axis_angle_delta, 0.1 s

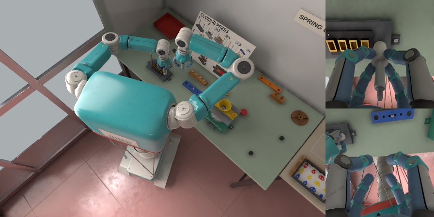R 361 -169 291, 1 0 -100, -97 -23 -1, 32, tips 0 -23 123, 23 0 123, 0 23 123, -23 0 123. L 433 -29 92, 1 0 -100, 31 -95 0, 20, tips 0 17 123, 17 0 123, 0 -16 123, -17 0 123. Base. Camera -288 -340 1258, 35 18 -92, 33 -94 -6

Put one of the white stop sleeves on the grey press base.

right position: 0.0 0.0 0.0; gripper: 3.2; index: 0.0 0.0 0.0; middle: 0.0 0.0 0.0; ring: 0.0 0.0 0.0
left position: 0.0 0.0 -1.8; rotation: -0.49 -0.87 0.05 0.1; gripper: 0.5; thumb: 0.0 -0.7 -0.3; index: -1.0 0.0 -0.5; middle: 0.0 1.1 -0.5; ring: 1.0 0.0 -0.5
base: 0.0 0.0 0.0
